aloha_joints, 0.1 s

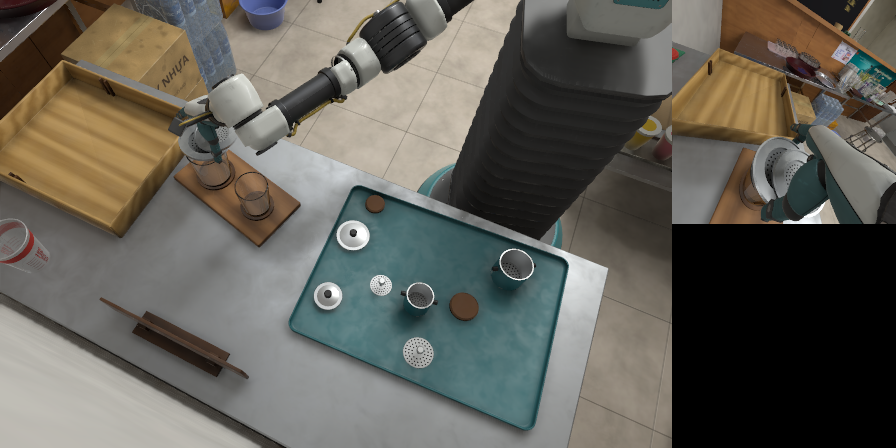R joints 49 46 29 -10 -80 97, 376 -777 148, 12 -12 -99, -62 -78 2, 96, tips 15 -2 125, 24 130 110, 4 115 125, -10 40 66, -22 39 60. Torso joints 379. Base. Camera 902 -380 943, -44 -10 -89, -21 98 0
[0.858, 0.801, 0.515, -0.177, -1.399, 1.697, 1.00, 0.015, -0.002, 0.125, 0.024, 0.130, 0.110, 0.004, 0.115, 0.125, -0.010, 0.040, 0.066, -0.022, 0.039, 0.060, 0.379, 0.000, 0.000, 0.000]

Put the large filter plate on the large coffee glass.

[0.716, 0.841, 0.697, -0.056, -1.415, 1.610, 0.99, 0.015, 0.004, 0.125, 0.024, 0.130, 0.111, 0.004, 0.108, 0.127, -0.010, 0.040, 0.066, -0.021, 0.039, 0.060, 0.379, 0.000, 0.000, 0.000]
